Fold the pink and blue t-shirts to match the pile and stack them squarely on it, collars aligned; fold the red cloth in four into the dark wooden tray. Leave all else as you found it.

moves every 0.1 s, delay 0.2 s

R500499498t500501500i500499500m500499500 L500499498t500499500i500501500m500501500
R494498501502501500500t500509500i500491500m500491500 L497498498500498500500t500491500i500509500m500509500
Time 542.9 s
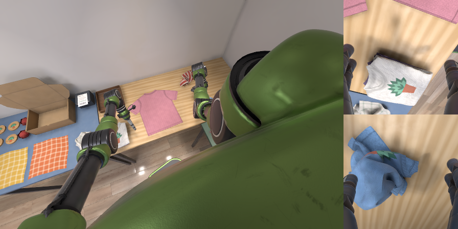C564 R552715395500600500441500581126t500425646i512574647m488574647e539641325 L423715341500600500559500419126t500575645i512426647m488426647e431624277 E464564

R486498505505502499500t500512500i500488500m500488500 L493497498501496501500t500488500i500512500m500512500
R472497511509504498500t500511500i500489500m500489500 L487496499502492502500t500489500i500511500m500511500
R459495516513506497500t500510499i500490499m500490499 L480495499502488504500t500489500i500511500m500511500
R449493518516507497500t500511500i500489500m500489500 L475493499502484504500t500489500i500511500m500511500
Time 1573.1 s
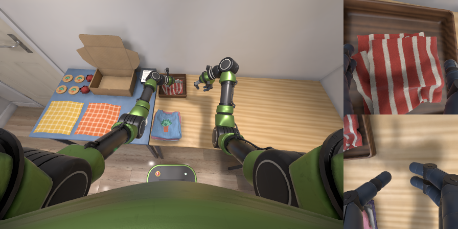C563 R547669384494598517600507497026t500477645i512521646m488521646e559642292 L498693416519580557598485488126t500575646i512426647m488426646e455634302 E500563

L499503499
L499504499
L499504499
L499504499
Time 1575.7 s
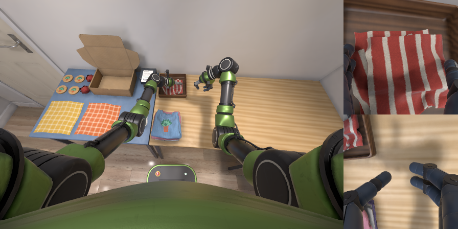C563 R547669384494598518600507497026t500477645i512521646m488521646e559642292 L498697417519579558598485488126t500575646i512426647m488425647e455633304 E500563

L501499506
L501499506
L501499506m500502500
L501498506
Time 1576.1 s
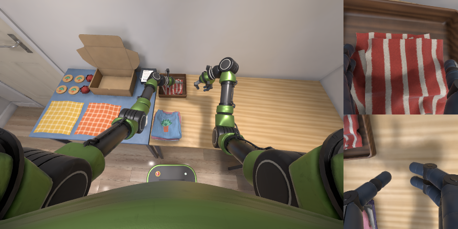C563 R547669384494598517600507497026t500477645i512521646m488521646e559642292 L499697419519579558598485488126t500575646i512426647m488425647e455630307 E500563

L502499506m500502500
L502498506m500502500
L502498506
L501498505m500501500
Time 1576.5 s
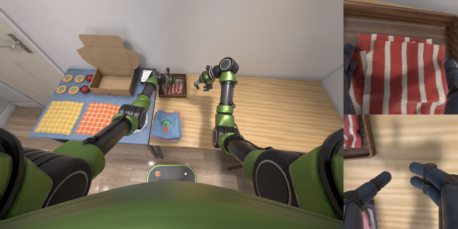C563 R547669384494598517600507497026t500477645i512521646m488521646e559642292 L499697422519579558598485488126t500575646i512426647m488426647e456627310 E500563

L501498504
L500499503m500499500
L500498503
L500498502
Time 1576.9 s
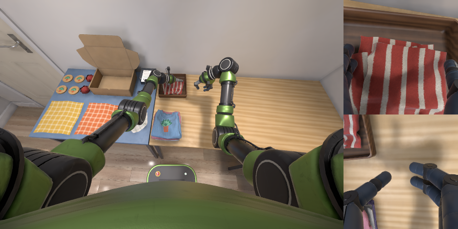C563 R547669384494598517600507497026t500477645i512521646m488521646e559642292 L500697424519579558598485488126t500575646i512426647m488427647e457623314 E500563

hold
hold
hold
hold
